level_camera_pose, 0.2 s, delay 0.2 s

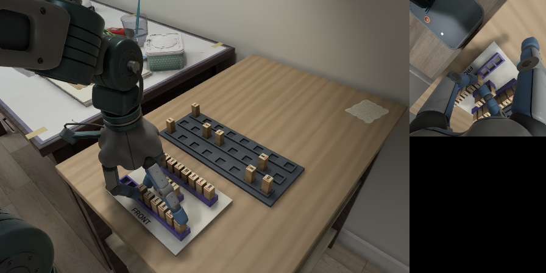R -135 439 370, 0 100 0, 68 0 73, 11, tips 0 -15 157, 115 0 145, 0 15 157, -114 0 146. Base. Camera 499, -2 65 76, 100 3 0
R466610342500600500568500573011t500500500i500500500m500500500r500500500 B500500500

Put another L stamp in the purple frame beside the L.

R466611342500600500568500573000t500508496i499500500m500486493r501500501
